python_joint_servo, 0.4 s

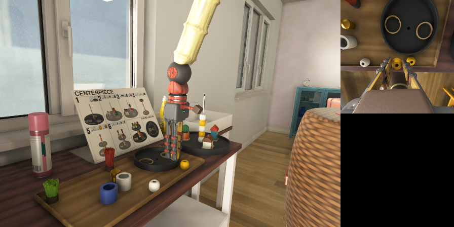R joints 0 29 34 95 1 21 0, 554 5 87, 0 0 -100, 0 -100 0, 31. Torso joints 328. Base. Camera 197 611 361, 53 -83 -19, -84 -54 4
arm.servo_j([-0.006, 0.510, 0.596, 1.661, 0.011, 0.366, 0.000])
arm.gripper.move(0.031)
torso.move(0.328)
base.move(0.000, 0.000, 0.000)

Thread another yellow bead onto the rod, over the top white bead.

arm.servo_j([0.118, 0.421, 0.533, 1.674, 0.008, 0.512, -0.121])
arm.gripper.move(0.029)
